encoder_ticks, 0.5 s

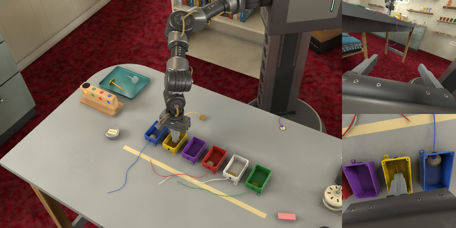R joints 100 58 -120 62 -69 11 -53, 544 -626 870, 8 -6 -99, -52 -85 1, 0. L joints 52 38 -98 69 -9 60 -143, 474 137 744, -14 -98 -13, -99 14 -3, 110. Torso joints 698. Camera 1514 -609 2062, -68 -2 -73, 7 99 -8
3190,2707,681,2754,1263,2170,1449,0,2636,2483,932,2834,1951,2729,421,110,698

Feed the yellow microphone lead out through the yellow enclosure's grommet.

3190,2700,677,2736,1258,2182,1437,0,2636,2483,932,2835,1951,2729,421,110,698
